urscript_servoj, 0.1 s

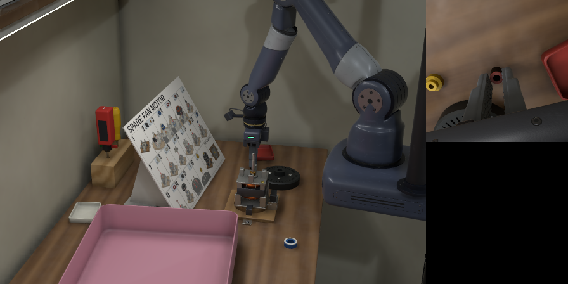R joints 17 53 103 0 23 -25, 425 -114 26, 0 0 -100, 14 -99 1, 16. Torso joints 572. Base. Camera -75 1651 912, 31 -86 -41, -94 -34 0
servoj([0.3024, 0.9287, 1.8020, -0.0069, 0.4047, -0.4395])
rq_move(218)
set_torso([0.572])
set_base([0.000, 0.000, 0.0000])

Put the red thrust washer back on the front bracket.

servoj([0.3027, 0.9267, 1.8042, -0.0077, 0.4051, -0.4390])
rq_move(195)
